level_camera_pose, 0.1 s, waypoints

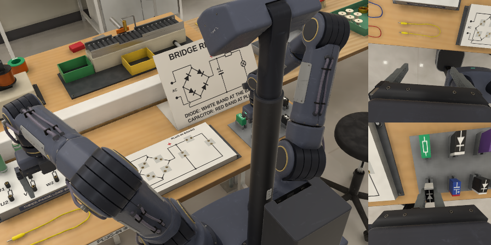R 192 962 1052, 0 100 0, 87 0 49, 19. L -378 726 644, 0 100 0, 87 0 49, 110. Base. Camera 1015, -5 65 76, 100 8 0
R548741513500600500587500549019 L405681411500600500587500549110 B500500500

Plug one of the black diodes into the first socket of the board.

R548735513500600500587500549000 L405682411500600500587500549110
